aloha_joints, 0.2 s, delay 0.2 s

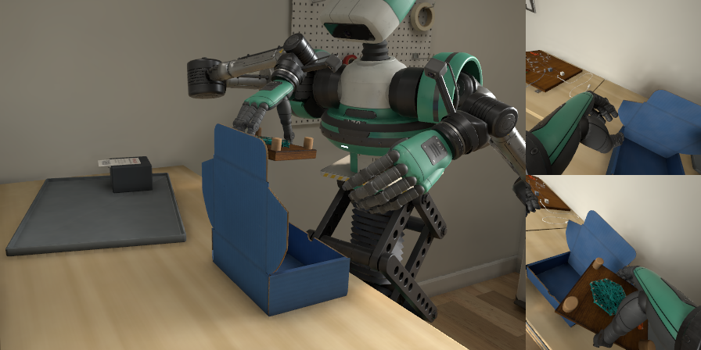R joints 100 28 -76 119 55 -99 87, 466 5 223, 11 6 -99, 99 -4 11, 96, tips 15 -17 120, 21 113 120, 4 111 123, -13 111 120, -28 104 102. L joints 30 50 4 107 74 -65 51, 571 276 221, 23 -77 -59, -96 -29 0, 30, tips 15 -25 125, 21 -69 125, 4 -69 125, -12 -70 122, -27 -72 109. Torso joints 233. Base. Camera 1217 656 430, -72 -64 -26, -66 75 1
[0.520, 0.878, 0.065, 1.869, 1.292, -1.138, 0.888, 0.31, 0.015, -0.025, 0.125, 0.021, -0.069, 0.125, 0.004, -0.069, 0.125, -0.012, -0.070, 0.122, -0.027, -0.072, 0.109, 1.751, 0.493, -1.320, 2.076, 0.963, -1.730, 1.515, 1.00, 0.015, -0.017, 0.120, 0.021, 0.113, 0.120, 0.004, 0.111, 0.123, -0.013, 0.111, 0.120, -0.028, 0.104, 0.102, 0.233, 0.000, 0.000, 0.000]

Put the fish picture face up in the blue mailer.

[0.520, 0.877, 0.066, 1.863, 1.295, -1.138, 0.882, 0.31, 0.015, -0.024, 0.125, 0.021, -0.069, 0.125, 0.004, -0.069, 0.125, -0.012, -0.070, 0.122, -0.027, -0.072, 0.109, 1.752, 0.487, -1.321, 2.070, 0.963, -1.732, 1.514, 1.00, 0.013, -0.008, 0.122, 0.021, 0.103, 0.124, 0.005, 0.103, 0.125, -0.012, 0.106, 0.122, -0.028, 0.105, 0.102, 0.233, -0.009, 0.052, -0.060]
